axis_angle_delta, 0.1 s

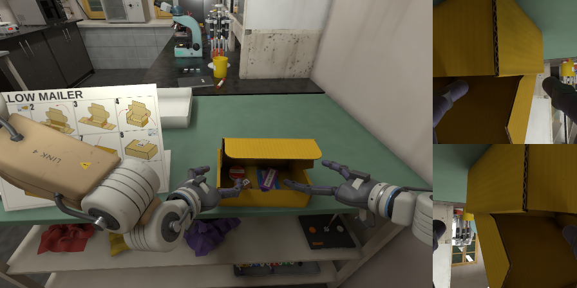R 454 -256 97, 82 40 -41, -44 90 0, 121, tips 0 -69 146, 0 68 147. L 463 -37 89, 78 -48 -40, 53 85 0, 76, tips 0 47 146, 0 -46 147. Base. Head -3 38. Camera 121 -7 463, 78 -4 -62, -5 -100 0

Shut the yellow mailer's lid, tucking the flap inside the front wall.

right position: -2.1 -0.8 0.4; rotation: -0.13 0.19 0.97 3.1; gripper: 12.1; thumb: 0.0 0.1 0.0; index: 0.0 0.1 0.0
left position: -2.1 1.1 0.1; rotation: 0.06 0.47 -0.88 1.2; gripper: 7.6; thumb: 0.0 0.0 0.0; index: 0.0 0.0 0.0
base: 0.0 0.0 0.0
head: 0.2 0.0
